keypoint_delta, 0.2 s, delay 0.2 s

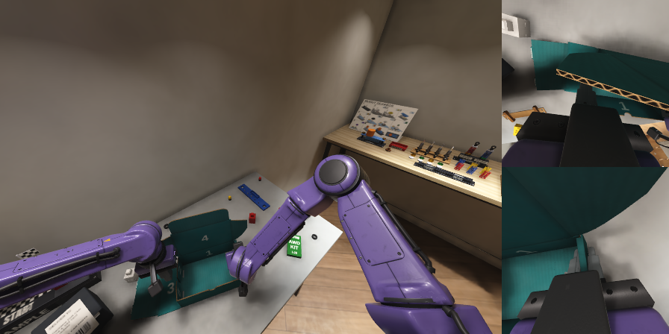R -53 656 336, -18 80 57, 95 0 30, 13. L -264 594 233, 2 100 2, 95 -2 31, 0. Base. Camera 684, 0 58 81, 100 0 0

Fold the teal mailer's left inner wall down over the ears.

R556500517513500505487499497 L443517475518492537519497537 B500500500
